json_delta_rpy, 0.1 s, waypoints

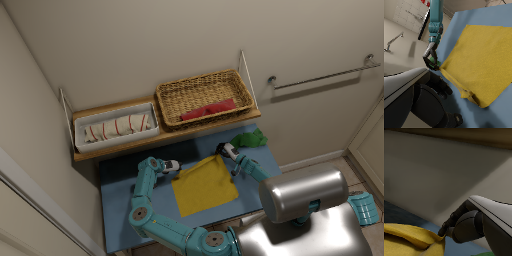R 648 21 49, 51 51 -69, 78 4 62, 0, tips 9 51 121, 20 40 122, 3 57 129. L 576 294 103, 34 2 -94, -7 100 0, 43, tips 15 -18 124, 21 -76 125, 4 -76 125. Base. Camera -164 346 1386, 60 -14 -79, -27 -96 -3

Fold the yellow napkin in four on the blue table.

{"right": {"position": {"x": 0.8, "y": -0.1, "z": 0.3}, "rotation": {"roll": -0.3, "pitch": 0.5, "yaw": -0.2}, "grip": 0.01, "thumb": {"thumb_x": 10.5, "thumb_y": 27.9, "thumb_z": -16.8}, "index": {"index_x": -1.8, "index_y": -16.1, "index_z": -9.5}, "middle": {"middle_x": 2.2, "middle_y": -20.7, "middle_z": -11.4}}, "left": {"position": {"x": 0.9, "y": -4.4, "z": -2.0}, "rotation": {"roll": -1.3, "pitch": 0.6, "yaw": 6.2}, "thumb": {"thumb_x": 0.2, "thumb_y": -0.6, "thumb_z": 0.0}, "index": {"index_x": 0.0, "index_y": -0.1, "index_z": 0.0}, "middle": {"middle_x": 0.0, "middle_y": -0.1, "middle_z": 0.0}}, "base": {"forward": -0.1, "left": 0.0, "turn_left": 0.0}}
